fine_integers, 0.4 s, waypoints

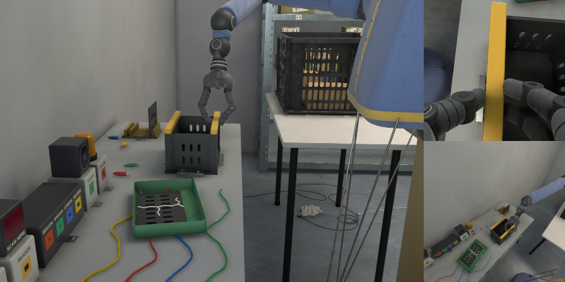R 619 -60 151, -1 42 -91, 100 9 3, 15, tips 0 -19 176, 15 18 177, -15 18 178. Base. Camera 410 1340 516, 15 -94 -30, -99 -16 0
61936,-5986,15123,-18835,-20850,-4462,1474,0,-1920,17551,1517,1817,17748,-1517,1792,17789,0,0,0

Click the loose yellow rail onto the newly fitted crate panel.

61901,-6030,14237,-18832,-20849,-4473,25,0,993,16045,1517,-445,16684,-1517,-684,16702,-11,9,0
